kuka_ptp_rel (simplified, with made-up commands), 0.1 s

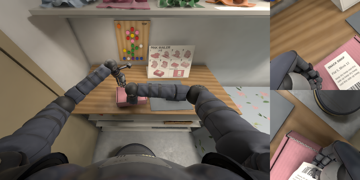R joints 64 15 -90 98 46 -86 -95, 510 2 881, 82 0 -58, -58 0 -82, 0, tips 13 51 121, 21 62 123, 3 61 126, -13 64 122, -28 70 109. L joints 52 23 -52 83 49 -86 48, 576 83 911, -38 -20 -90, -92 3 38, 0, tips 15 -41 123, 21 -51 125, 4 -49 125, -12 -51 122, -27 -53 110. Torso joints 746. Base. Head 0 53. Camera 125 1 1449, 61 0 -80, 0 -100 0

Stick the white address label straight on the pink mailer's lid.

R: PTP_REL {A1 0.00, A2 0.32, A3 -0.26, A4 0.36, A5 -0.49, A6 0.36, A7 -0.27}
L: PTP_REL {A1 0.47, A2 -2.58, A3 -0.80, A4 -2.25, A5 -1.17, A6 0.52, A7 0.57}
